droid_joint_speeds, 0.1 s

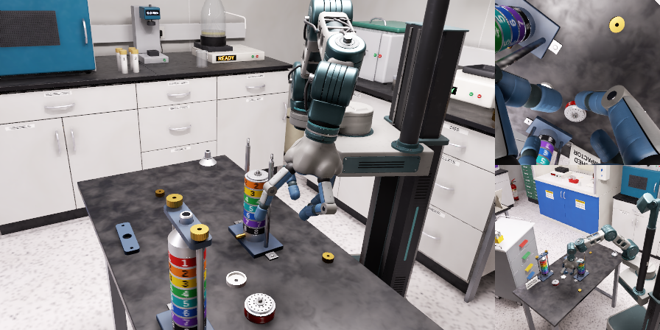R joints -20 -62 38 76 18 61 -38, 342 520 154, 15 4 -99, -24 97 0, 47, tips 0 -33 128, 9 0 157, 0 33 127, -87 0 158. Torso joints 579. Base. Camera 539 1201 573, -11 -90 -42, -99 11 4

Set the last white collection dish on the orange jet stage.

[-0.46, 0.55, 0.57, -0.60, 0.19, -0.01, -0.02, 0.71, 0.000, 0.000, 0.000, 0.000, 0.000, 0.000, 0.000, 0.000, 0.000, 0.000, 0.000, 0.000, 0.000, 0.000, 0.000, 0.00]
